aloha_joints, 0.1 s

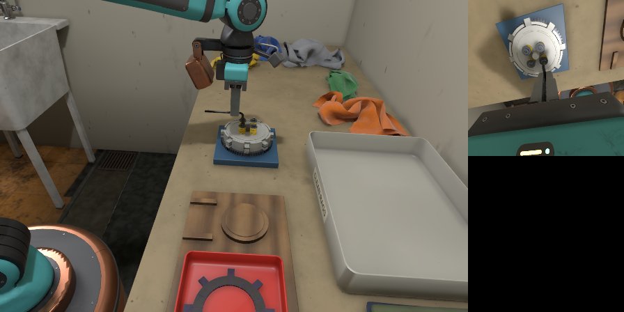R joints 0 1 102 0 77 -155, 663 1 123, -1 -1 -100, -42 -91 1, 4. Camera 421 -573 460, 31 73 -61, 93 -37 4
[-0.005, 0.022, 1.786, -0.007, 1.342, -2.706, 0.03]

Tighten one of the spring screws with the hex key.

[-0.012, 0.029, 1.780, -0.003, 1.343, -2.386, 0.00]
